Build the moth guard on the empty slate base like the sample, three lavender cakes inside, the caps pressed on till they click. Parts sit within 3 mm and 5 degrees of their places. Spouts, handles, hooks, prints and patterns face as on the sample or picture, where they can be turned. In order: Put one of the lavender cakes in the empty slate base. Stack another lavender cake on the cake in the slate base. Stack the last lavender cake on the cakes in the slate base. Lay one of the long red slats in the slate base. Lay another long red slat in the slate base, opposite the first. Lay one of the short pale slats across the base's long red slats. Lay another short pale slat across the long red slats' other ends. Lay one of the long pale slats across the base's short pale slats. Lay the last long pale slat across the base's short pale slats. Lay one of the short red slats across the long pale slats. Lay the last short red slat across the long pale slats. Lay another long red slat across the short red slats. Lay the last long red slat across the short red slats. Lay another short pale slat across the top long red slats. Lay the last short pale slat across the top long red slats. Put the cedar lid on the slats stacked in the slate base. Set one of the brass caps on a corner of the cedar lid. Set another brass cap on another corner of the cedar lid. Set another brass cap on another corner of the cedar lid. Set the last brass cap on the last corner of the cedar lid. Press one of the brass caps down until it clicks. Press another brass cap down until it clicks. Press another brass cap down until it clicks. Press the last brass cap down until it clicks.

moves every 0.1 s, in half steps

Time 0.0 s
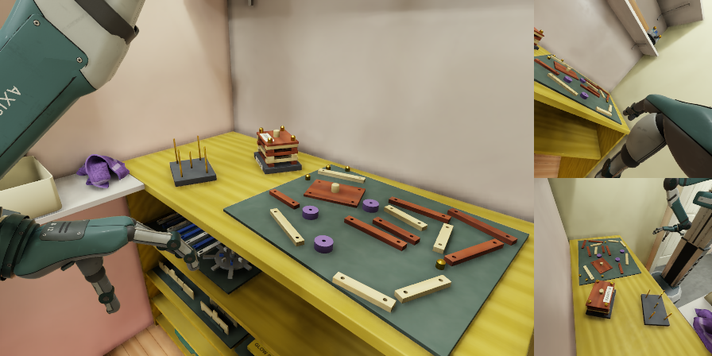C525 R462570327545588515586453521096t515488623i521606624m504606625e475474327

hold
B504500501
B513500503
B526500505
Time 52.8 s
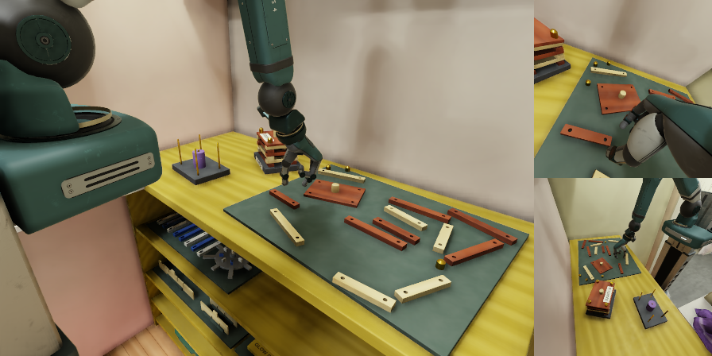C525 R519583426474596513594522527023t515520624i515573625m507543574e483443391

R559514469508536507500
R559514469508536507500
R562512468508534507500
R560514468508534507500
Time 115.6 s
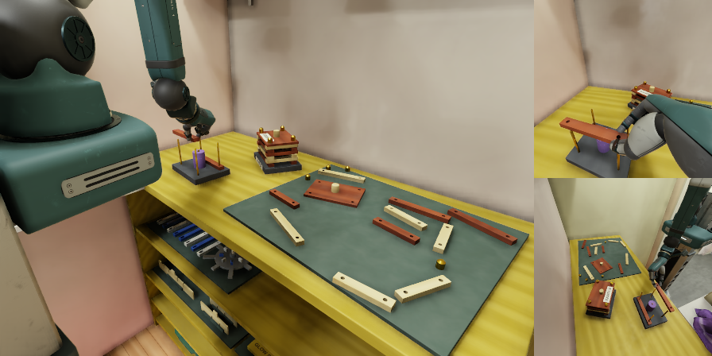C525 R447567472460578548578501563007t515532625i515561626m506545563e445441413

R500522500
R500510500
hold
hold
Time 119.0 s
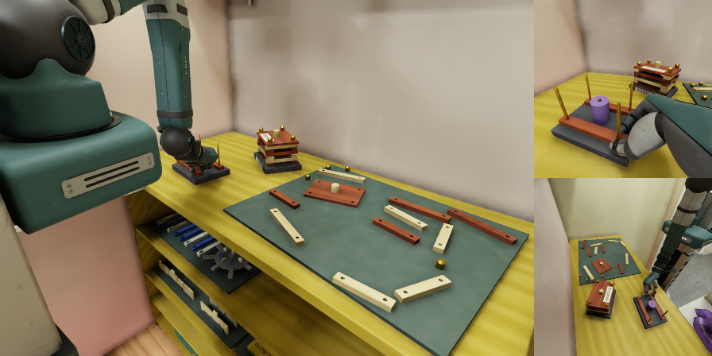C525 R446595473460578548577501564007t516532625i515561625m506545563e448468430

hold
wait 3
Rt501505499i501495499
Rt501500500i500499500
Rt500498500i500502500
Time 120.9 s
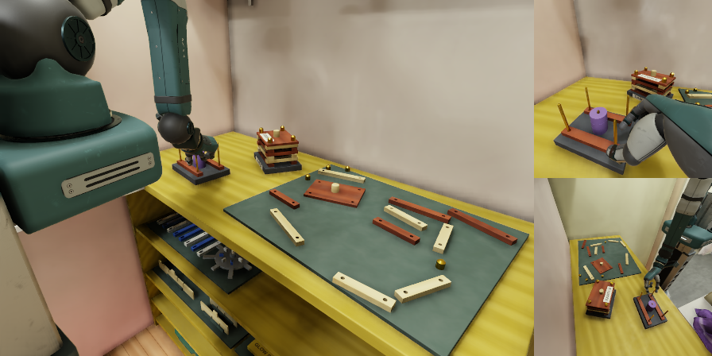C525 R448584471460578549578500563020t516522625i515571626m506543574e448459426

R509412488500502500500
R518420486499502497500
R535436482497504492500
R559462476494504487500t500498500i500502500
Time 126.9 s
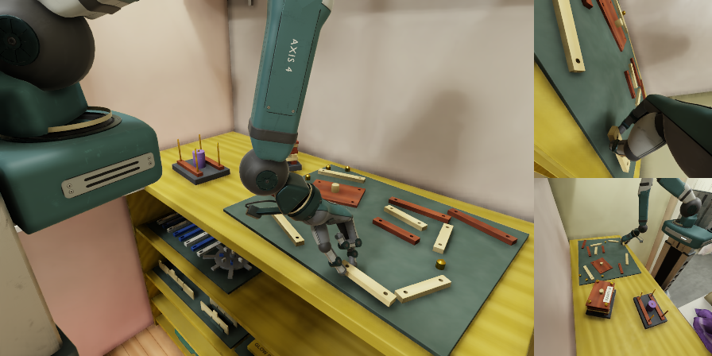C525 R535593362533587463576499565006t515531624i515561626m506544566e506456362

R500452500
R500470500
Rm500501498
R500496500
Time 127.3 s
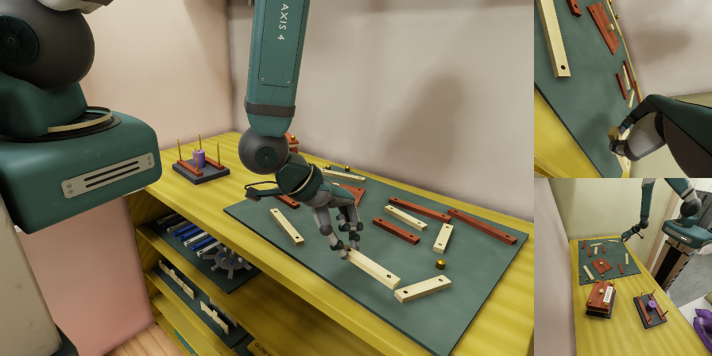C525 R535585362533587463576499565007t515531624i515561626m507544563e501449361

hold
hold
R500498511500496500500
R499494525500492500500
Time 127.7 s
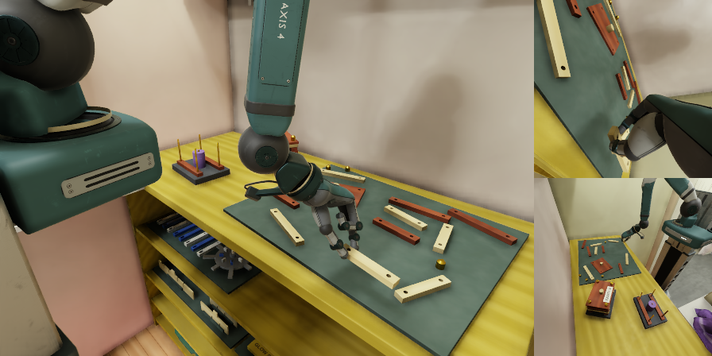C525 R535584363533587463576499565007t515531624i515561626m507545562e501449361

R494488549500486500500
R490484569500480500500
R485480589499474497500
R478478599499470497500
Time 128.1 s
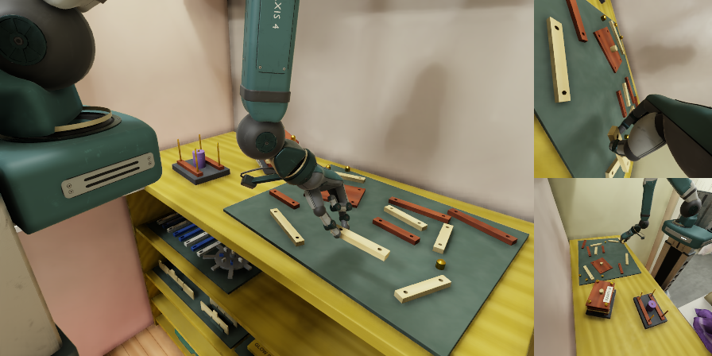C525 R533581377539586468566499575007t515531624i515561626m507545562e497446370

R473478603500470500500
R466476603500470500500
R461476601500470500500
R455476598501470498500
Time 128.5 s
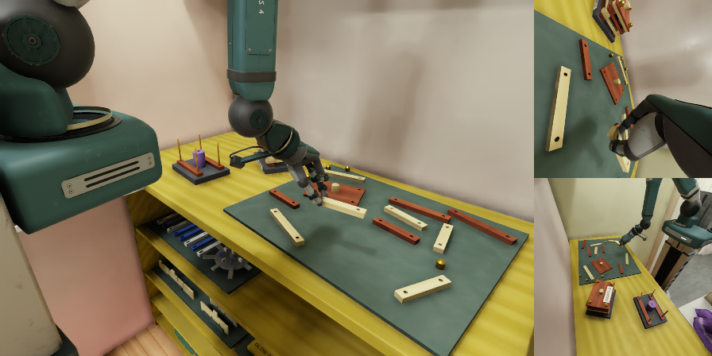C525 R527576398545586476547499588007t515531624i515561626m507545562e488441381

R450478596503470499500
R445478592500470500500
R442476589500470500500
R435476589502470501500
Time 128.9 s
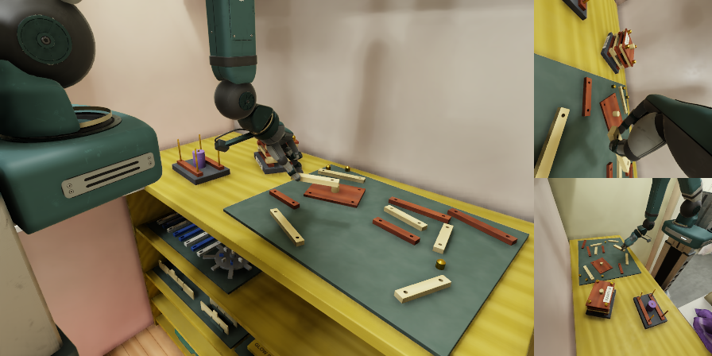C525 R517572415550586485530499595007t515531624i515561626m507545562e477437389

R430478584502470501500
R427478581500470500500
R423476575501470498500
R418476571503470499500
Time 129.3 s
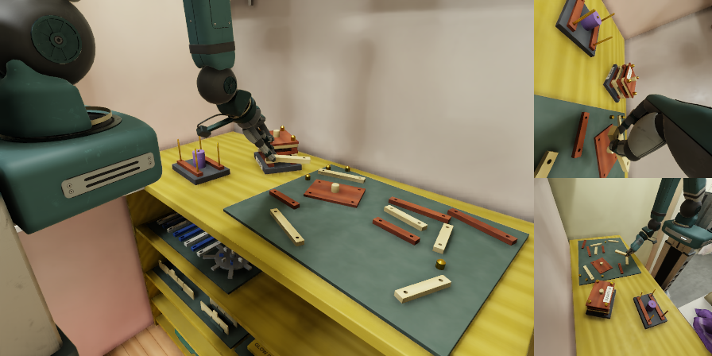C525 R503567432552585496508499600007t515531624i515561626m507545562e465433394

R414478567502472501500
R411478564500472500500
R409478561500470500500
R411480564500470500500
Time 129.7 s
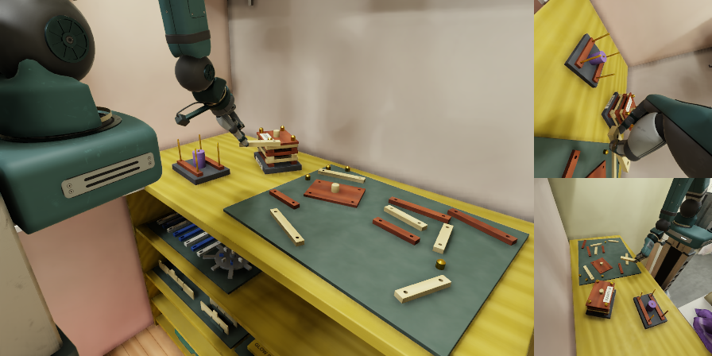C525 R485562445552585508487499599007t515531624i515561626m507545562e454429395

R417488570502472501500
R424492580502474501500
R429496584502476501500
R429498584502478501500
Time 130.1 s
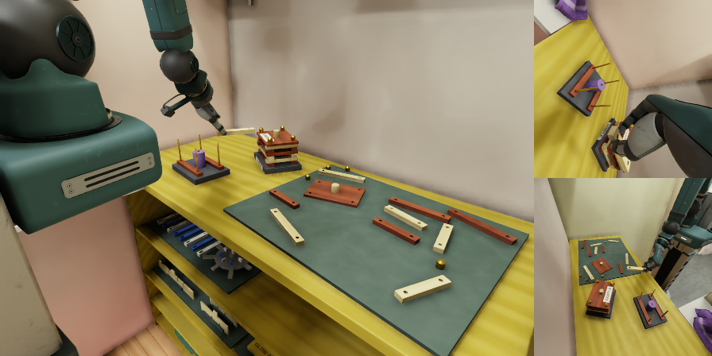C525 R468559461550584518468499595007t515531624i515561626m507545562e446430399

R425502582502478501500
R422500579501478498500
R418500573501478498500
R415500570503478499500
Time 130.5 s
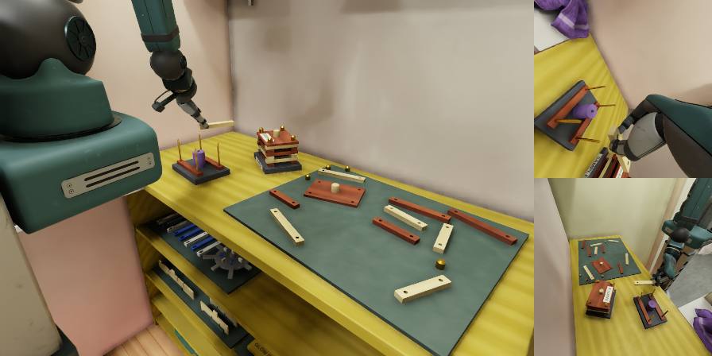C525 R450559479547584528451499587007t515531624i515561626m507545562e439433405

R410500566502480501500
R410502559502480501500
R418514550502482501500
R432528538500486500500
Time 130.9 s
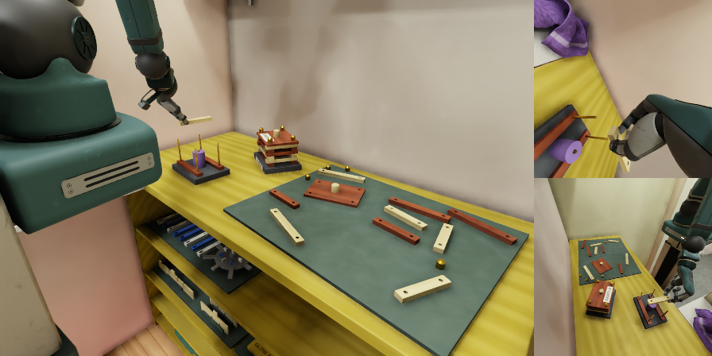C525 R432561492543583535439498579007t515531624i515561626m507545562e431438410

R457540522500492500500
R482546508
R496536500
R499524497
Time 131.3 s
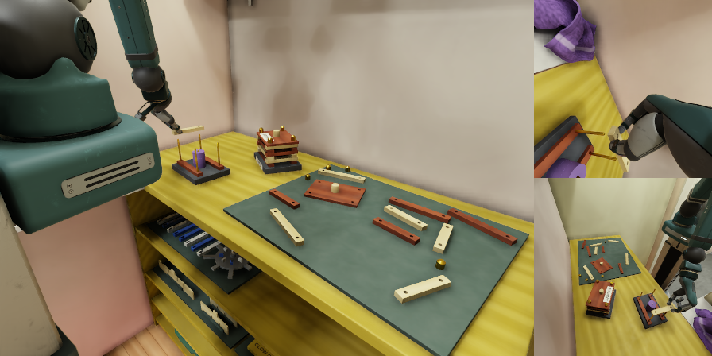C525 R427569495542584536436498577007t515531624i515561626m507545562e429444417

hold
R498502499
hold
R500500500
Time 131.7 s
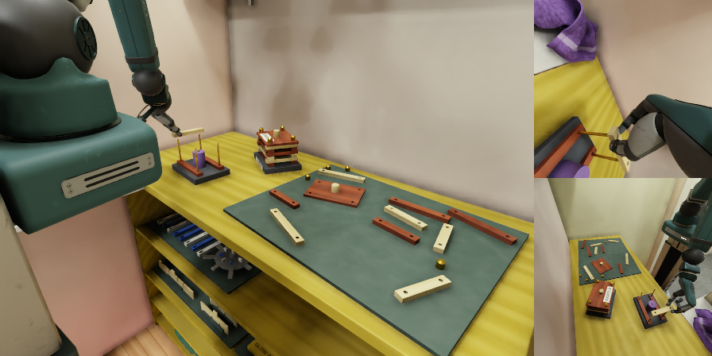C525 R427570495541583536436498577007t515531624i515561626m507545562e429445418

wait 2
R500502500
R501506503
R500506504
R500504504
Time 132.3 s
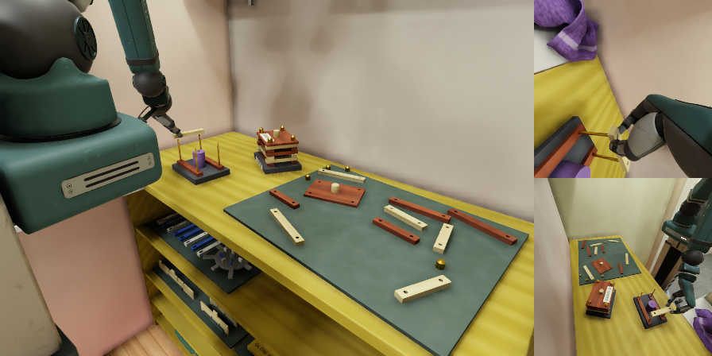C525 R427571495541583536436498577007t515531624i515561626m507545562e429446418

hold
hold
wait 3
R501502498498498499500
R501506498
